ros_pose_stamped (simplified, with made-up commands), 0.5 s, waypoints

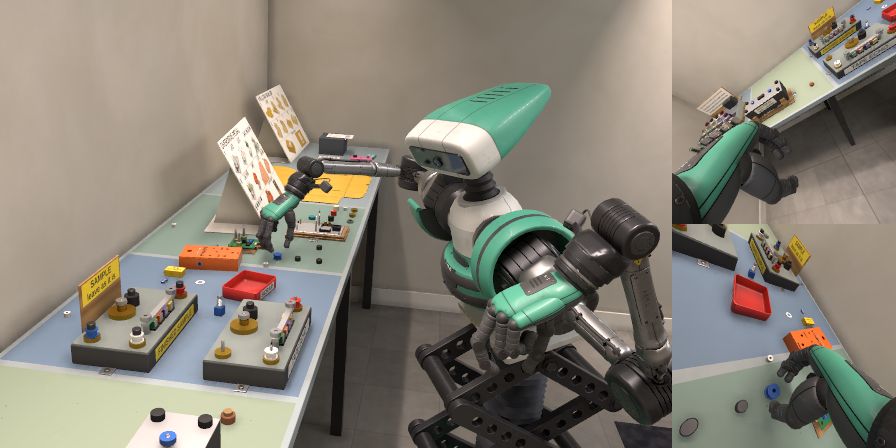R 491 -375 39, 0 0 -100, 91 42 0, 36, tips 15 21 124, 24 72 125, 6 72 125, -10 40 66, -22 39 59. L 291 550 225, 1 0 -100, -98 17 -1, 32, tips 15 -23 124, 24 -70 126, 6 -70 125, -10 -41 66, -21 -39 60. Base. Camera 673 1244 663, -19 -93 -33, -98 19 5
right_pose: {position: {x: 0.4912, y: -0.3752, z: 0.0390}, orientation: {x: -0.537, y: -0.844, z: 0.000, w: 0.002}}
right_gripper: {position: 0.0355}
right_thumb: {thumb_x: 0.0153, thumb_y: 0.0214, thumb_z: 0.1244}
right_index: {index_x: 0.0241, index_y: 0.0720, index_z: 0.1249}
right_middle: {middle_x: 0.0063, middle_y: 0.0718, middle_z: 0.1254}
right_ring: {ring_x: -0.0100, ring_y: 0.0400, ring_z: 0.0661}
right_little: {little_x: -0.0215, little_y: 0.0389, little_z: 0.0595}
left_pose: {position: {x: 0.2908, y: 0.5499, z: 0.2250}, orientation: {x: -0.643, y: 0.766, z: -0.003, w: 0.001}}
left_gripper: {position: 0.0321}
left_thumb: {thumb_x: 0.0153, thumb_y: -0.0231, thumb_z: 0.1243}
left_index: {index_x: 0.0237, index_y: -0.0704, index_z: 0.1258}
left_middle: {middle_x: 0.0064, middle_y: -0.0700, middle_z: 0.1254}
left_ring: {ring_x: -0.0096, ring_y: -0.0405, ring_z: 0.0659}
left_little: {little_x: -0.0213, little_y: -0.0389, little_z: 0.0599}
base: {forward: 0.0000, left: 0.0000, turn_left: 0.000}

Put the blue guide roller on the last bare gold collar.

right_pose: {position: {x: 0.4916, y: -0.3751, z: 0.0126}, orientation: {x: -0.537, y: -0.844, z: -0.001, w: 0.002}}
right_gripper: {position: 0.0358}
right_thumb: {thumb_x: 0.0154, thumb_y: 0.0212, thumb_z: 0.1246}
right_index: {index_x: 0.0240, index_y: 0.0721, index_z: 0.1249}
right_middle: {middle_x: 0.0063, middle_y: 0.0719, middle_z: 0.1255}
right_ring: {ring_x: -0.0101, ring_y: 0.0400, ring_z: 0.0662}
right_little: {little_x: -0.0213, little_y: 0.0388, little_z: 0.0594}
left_pose: {position: {x: 0.2909, y: 0.5500, z: 0.2249}, orientation: {x: -0.643, y: 0.766, z: -0.003, w: 0.001}}
left_gripper: {position: 0.0320}
left_thumb: {thumb_x: 0.0148, thumb_y: -0.0229, thumb_z: 0.1243}
left_index: {index_x: 0.0237, index_y: -0.0703, index_z: 0.1257}
left_middle: {middle_x: 0.0064, middle_y: -0.0698, middle_z: 0.1255}
left_ring: {ring_x: -0.0096, ring_y: -0.0406, ring_z: 0.0660}
left_little: {little_x: -0.0208, little_y: -0.0388, little_z: 0.0591}
base: {forward: -0.0001, left: -0.0001, turn_left: 0.000}
